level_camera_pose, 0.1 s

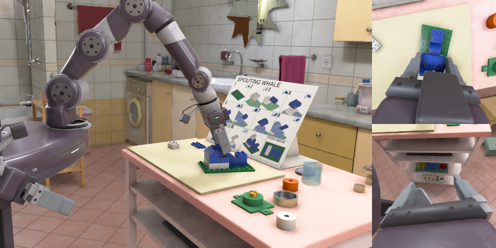R -248 298 676, 59 58 56, 71 -5 -70, 94. L 123 311 1137, 35 93 7, 19 0 -98, 62. Base. Camera 391, 1 21 98, 100 -2 0
R438574419559558556571495430094 L531578534535593507519500402062 B500500500

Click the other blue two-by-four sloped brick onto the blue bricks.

R438575419 L531581534535594507519500402052
